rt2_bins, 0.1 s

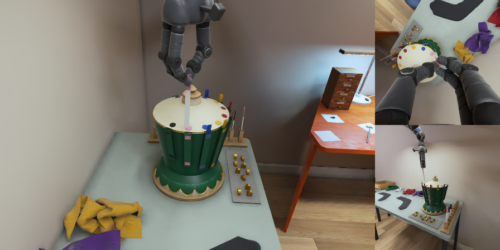R 696 177 427, 5 -5 -100, 26 97 -3, 0, tips 0 -6 176, 15 8 178, -15 6 177. Base. Camera 371 604 619, 51 -69 -52, -79 -61 3

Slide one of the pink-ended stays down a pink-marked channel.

0 128 128 126 128 129 128 255 128 128 128 128 128 128 128 128 128 128 128 128
